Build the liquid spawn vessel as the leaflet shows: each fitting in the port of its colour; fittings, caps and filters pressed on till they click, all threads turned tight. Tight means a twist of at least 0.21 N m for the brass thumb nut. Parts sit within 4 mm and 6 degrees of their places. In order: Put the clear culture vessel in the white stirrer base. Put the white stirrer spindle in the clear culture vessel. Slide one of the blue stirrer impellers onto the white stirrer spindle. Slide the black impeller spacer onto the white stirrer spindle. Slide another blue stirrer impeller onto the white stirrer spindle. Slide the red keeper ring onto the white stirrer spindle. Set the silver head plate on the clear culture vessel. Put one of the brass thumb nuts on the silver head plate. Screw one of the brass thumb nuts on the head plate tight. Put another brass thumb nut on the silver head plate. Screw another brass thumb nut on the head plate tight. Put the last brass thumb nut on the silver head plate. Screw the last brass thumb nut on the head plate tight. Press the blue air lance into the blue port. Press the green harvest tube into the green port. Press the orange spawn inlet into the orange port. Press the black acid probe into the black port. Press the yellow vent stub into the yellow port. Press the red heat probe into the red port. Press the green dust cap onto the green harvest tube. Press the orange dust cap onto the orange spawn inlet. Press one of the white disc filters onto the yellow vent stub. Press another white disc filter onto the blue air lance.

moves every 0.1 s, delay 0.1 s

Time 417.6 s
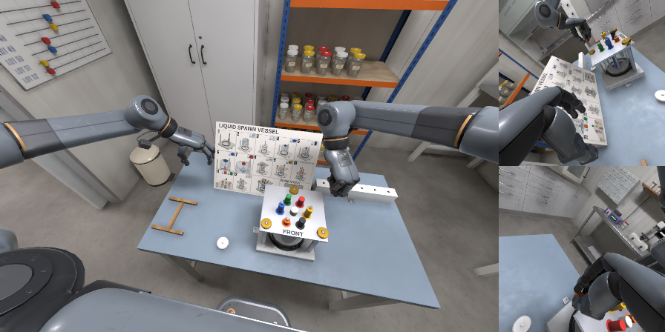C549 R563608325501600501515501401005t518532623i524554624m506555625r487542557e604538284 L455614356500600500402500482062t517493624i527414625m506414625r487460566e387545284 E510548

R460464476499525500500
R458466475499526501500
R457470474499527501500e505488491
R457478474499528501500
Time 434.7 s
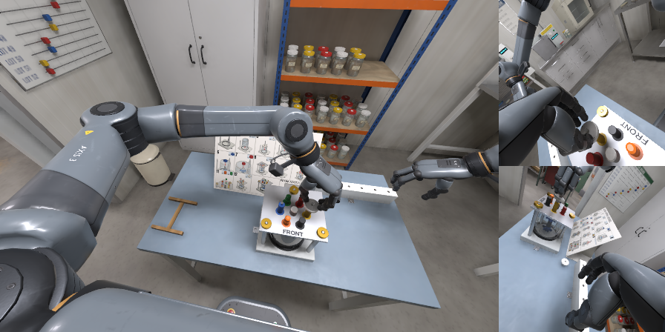C549 R628615327500600500413500550062t517507623i527586625m506586624r487540567e628539240 L544604310500600500409500541017t517470624i525437625m506437625r487460567e437555320 E510548

Lt500499500i500501500
Lt500495498i500504499m500504498r500500499
Lt500498500i500501500m500501500r500499500
hold
Li500499500m500499500r500500501
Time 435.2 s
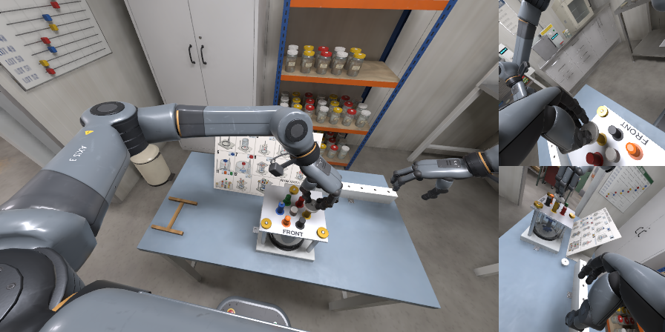C549 R628615327500600500413500550062t517507623i527586625m506586624r487540567e628539240 L544604310500600500409500541013t517468624i525439625m506439624r487460567e437555320 E510548

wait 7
L500502500
L500507500
L500510500
L500511500
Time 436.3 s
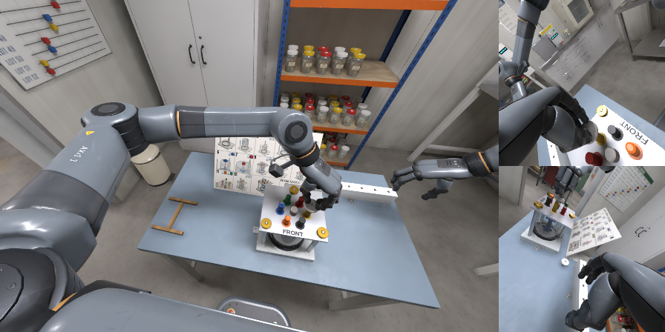C549 R628615327500600500413500550062t517507623i527586625m506586624r487540567e628539240 L544606310500600500409500541013t517468624i525439624m506439624r487460567e437556320 E510548

L500513500
L500517500m500499501
L500519501t500498500
Li500499501
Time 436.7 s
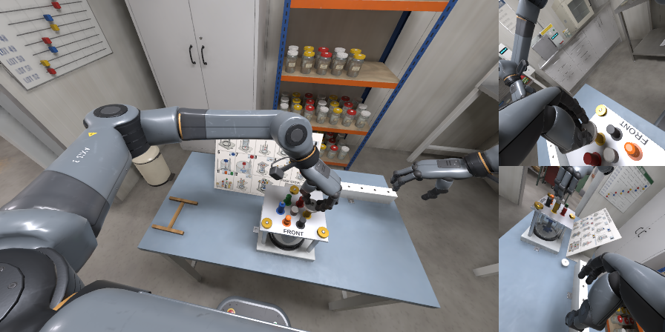C549 R628615327500600500413500550062t517507623i527586625m506586624r487540567e629539241 L545606311501600501409500541014t516469624i525440624m506439624r487460567e438556321 E510548

R502502502500500501500 Lt501497500i500498501
hold
hold
R499492503500497500500 L499501502t501502499i501491500m500493500
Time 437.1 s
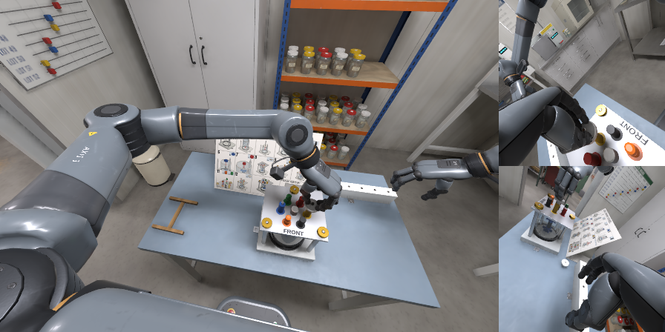C549 R628615327500600500413499550062t517507623i527586625m506586624r487540567e629539241 L545606311500600501409500541013t516469624i525440624m506439624r487460567e438556321 E510548

R494485505500492500500 L496483503t501509499i502484500m500486500
R480488509500483500500 L486469509t501516500i502480500m500481500
R464495511500476500500 L470468515t500514500i501488500m500487500
R453509513500474500500 L456480521i500496500m500495500
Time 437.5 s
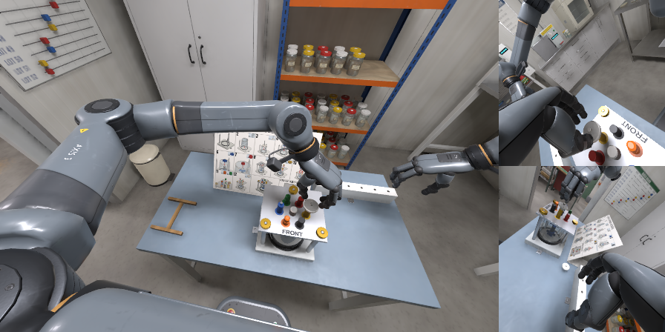C549 R621611329499600500406499533062t517507623i527586625m506586624r487540567e626539245 L539597313500600500409500541041t517480623i526422625m506423625r487460567e430551319 E510548

R450522516500473500500 L448492527
R451532516500474500500 L447501529
R454536515500475500500 L448505529
R457539514500476500500 L449508527
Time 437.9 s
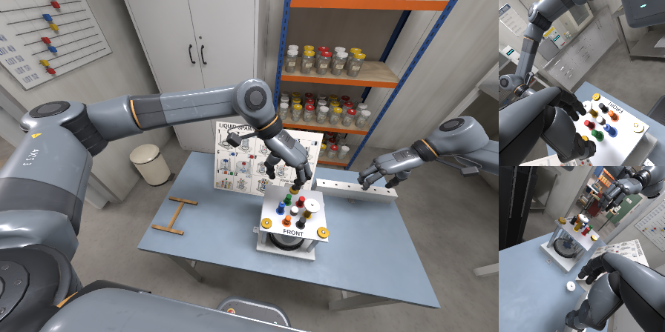C549 R601621335499600500400499493062t517507623i527586625m506586624r487540567e622546262 L518595324501600500409501541048t517485623i527421625m506421625r487460567e413552311 E510548

R458540513501477500500 L448510527
R460540511501478500500 L447512528
R465539510501480500500e471522535 L447513528
R474533508500484500500e473518526 L449515527
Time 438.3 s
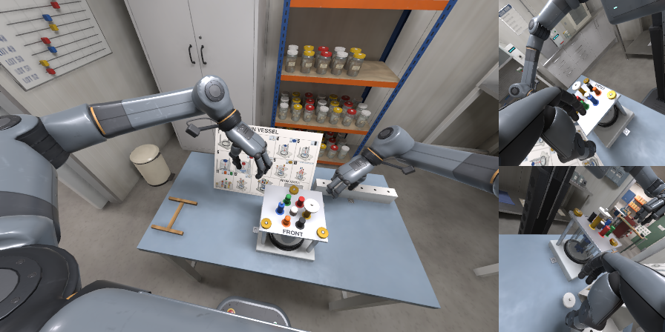C549 R581641342499600500410499456062t517507623i527586625m506586624r487540567e611557279 L492600337501600500409501541048t517485623i527421625m506421625r487460567e400553302 E510548

R483525506501489500500e480518518 L450516527
R491519503501492500500 L450516526
R495513501500494500500 L451517525
R498509500500497500500 L455518524
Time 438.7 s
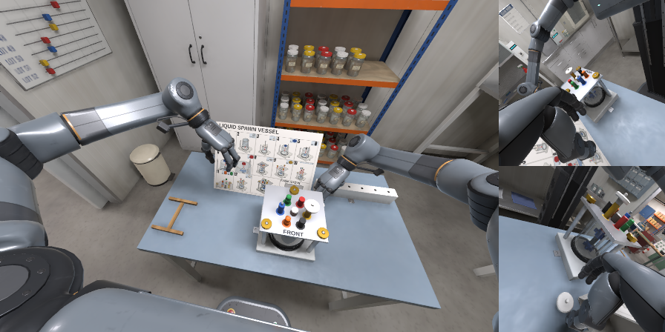C549 R576649344499600500417499445062t517507623i527586625m506586624r487540567e603564285 L472606347500600500409501541048t517485623i527421625m506421625r487460567e395554296 E510548

R499506500501498500500 L460518521
L471515515
L482512509
L492506504
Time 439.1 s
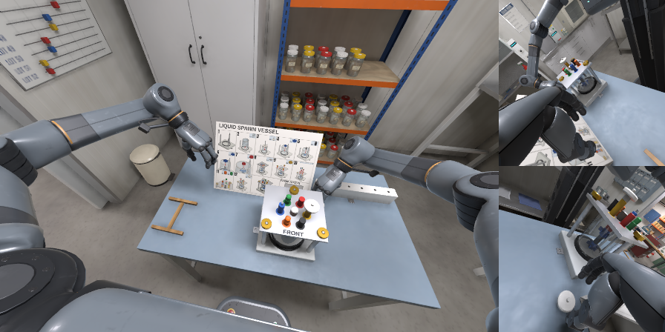C549 R575652343499600501418500442062t517507623i527586625m506586624r487540567e603565285 L457613355501600500409501541048t517485623i527421625m506421625r487460567e394556295 E510548

L498502501
hold
L501500500
hold
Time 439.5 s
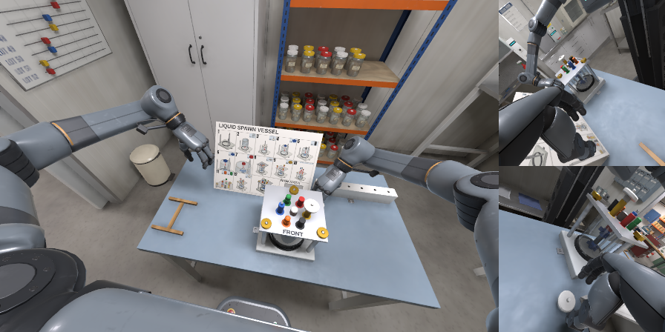C549 R575652344499600501418500443062t517507623i527586625m506586624r487540567e603565285 L455614356500600500409500542048t517485623i527421625m506421625r487460567e394556295 E510548

hold
R501507499499500499500t500506500i500495500m500495500
R502514499
R501519498t500506500i500495500m500495500
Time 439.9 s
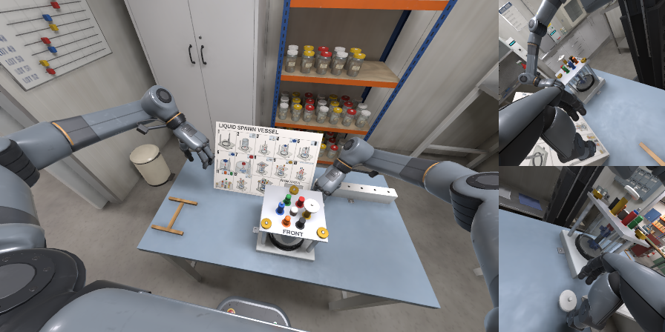C549 R576654344500600500418500443054t517511623i527582625m506583624r487540567e601567286 L455614356500600500409500541048t517485623i527421625m506421625r487460567e394556296 E510548

R501522499t500504500i500495500m500495500
R501520499t500504500i500495500m500495500
R500516499t500504500i500495500m500495500
R500508500t500504500i500495500m500495500
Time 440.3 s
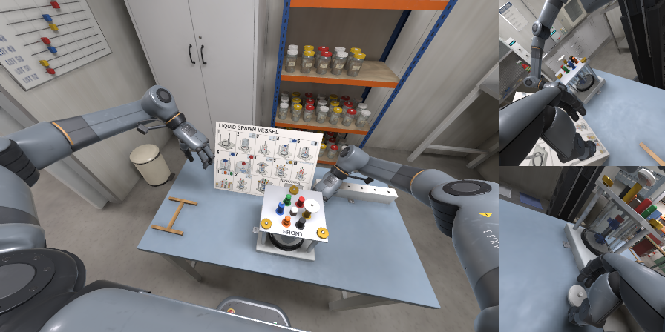C549 R576663343500600500418500443044t517516623i526576625m506577624r487540567e598573286 L455614356500600500409500541048t517485623i527421625m506421625r487460567e394556295 E510548

R500503500t500504500i500495500m500495500
Rt500504500i500495500m500495500
Rt500499500i500495500m500495500
Rt500504499i500498499m500498499
Rt501515497i500494498m500495498r500500498
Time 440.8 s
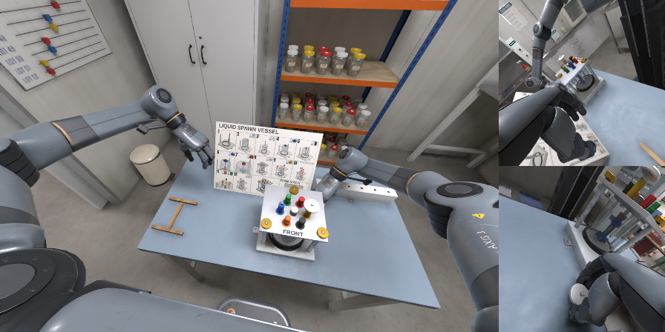C549 R576664343500600500418500443037t517517624i526571625m506571625r487540567e597574287 L455614356500600500409500541048t517485623i527421625m506421625r487460567e394556296 E510548

Rt502526494i499491498m500491497r500500497
R500498500t502526493i499489497m500489496r500500497
R500489500t502526493i499487497m500487496r500500497
R500478500t502525494r500500497
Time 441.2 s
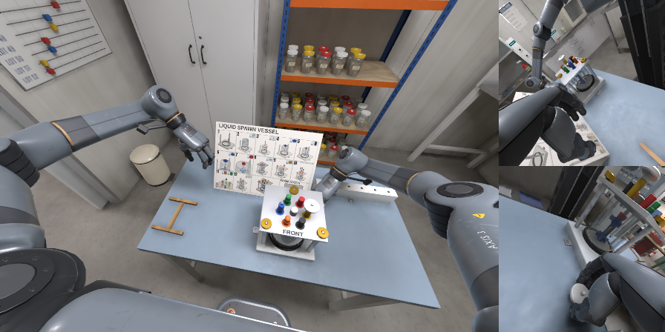C549 R576662343500600500418500443034t517521623i526571624m506572624r487540563e598572286 L455614356500600500409500541048t517485623i527421625m506421625r487460567e394556295 E510548

R501468500r500500497
R500462500r500500497
R500459500
R500459500r500501497
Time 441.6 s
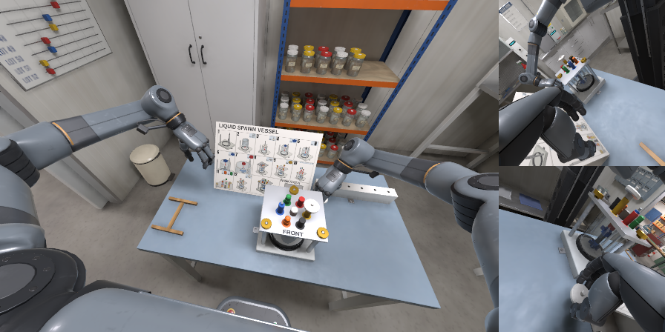C549 R576648343500600500418500443033t517521623i526570624m506572624r487540560e605561284 L455614356500600500409500541048t517485623i527421625m506421625r487460567e394556296 E510548

R500459500
R500459500
R500459500r500501499
R498459499500501500500e506476494 Le500501500
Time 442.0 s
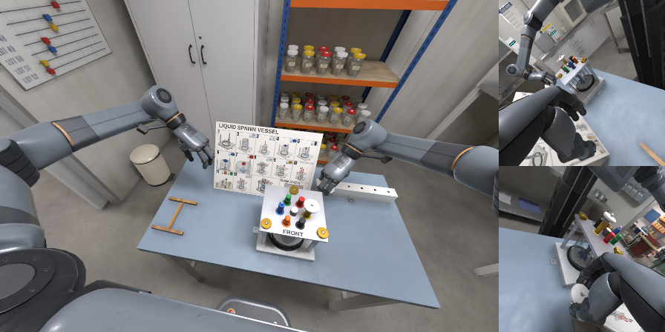C549 R576630343500600500418500443033t517521623i526570624m506572624r487541557e609552282 L455614356500600500409500541048t517485623i527421625m506421625r487460567e394556296 E510548

R488456493500505500500e510473488
R477455486499509500500e513472482
R467456480499511500500
R460458477500511501500
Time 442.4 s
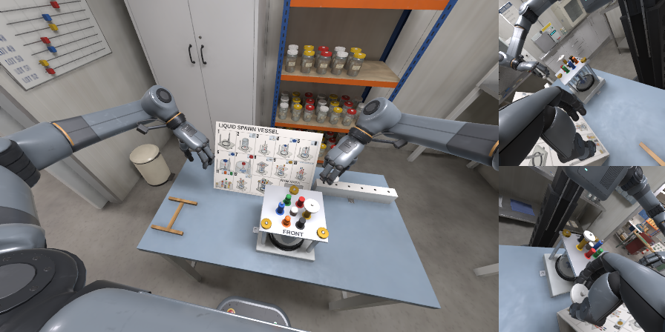C549 R569611339501600500413501451033t517521623i526570624m506572624r487542557e614539275 L455614356500600500409500542048t517485623i527421625m506421625r487460567e394556295 E510548

R457461475500511501500
R455464474499512500500
R453468473499512500500
R451473473499513501500
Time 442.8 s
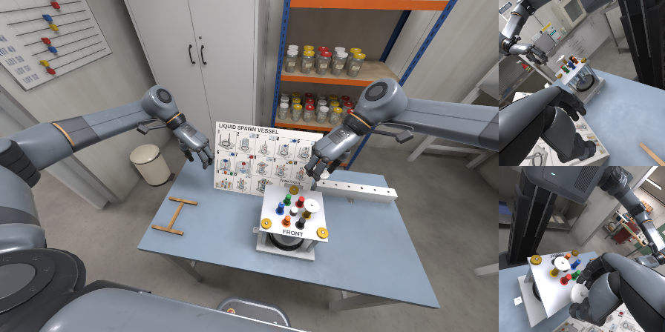C549 R550595328501600500406501467033t517521623i526570624m506572624r487542557e617531268 L455614356500600500409500541048t517485623i527421625m506421625r487460567e394557296 E510548

R450481472499514501500
R453491473500513501500e496486497
R465507479500511501500e496492501
R480519488500508501500e498502504
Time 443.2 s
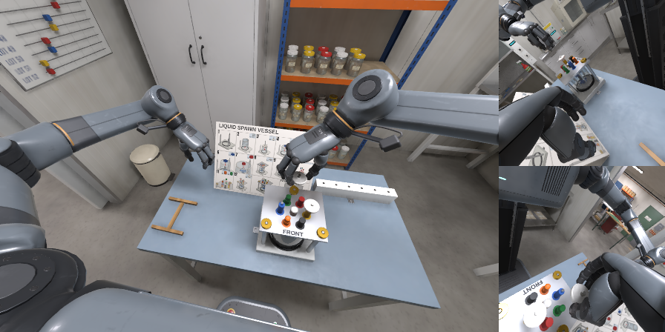C549 R528589315500600500401500487033t517521623i526570624m506572624r487542557e616526266 L455614356500600500409500542048t517485623i527421625m506421625r487460567e395557296 E510548

R492521496500504500500
R498517499
R500511500t504526493r500501500
R500507500500500501500
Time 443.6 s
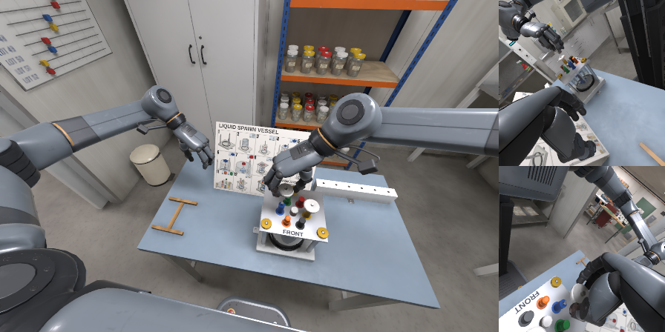C549 R525596314500600500400500491033t517521623i526570624m506572624r487542557e615528268 L455614356500600500409500541048t517485623i527421625m506421625r487460567e394557295 E510548

hold
hold
hold
R500503499501500500500
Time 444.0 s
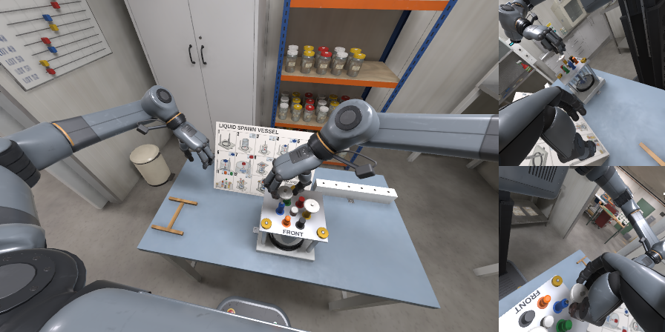C549 R526598314500600500400500491033t518521623i526570624m506571624r486543557e615528268 L455614356500600500409500541048t517485623i527421625m506421625r487460567e394557295 E510548

R500507499
R500513499501500500500
R500517499
R500516499
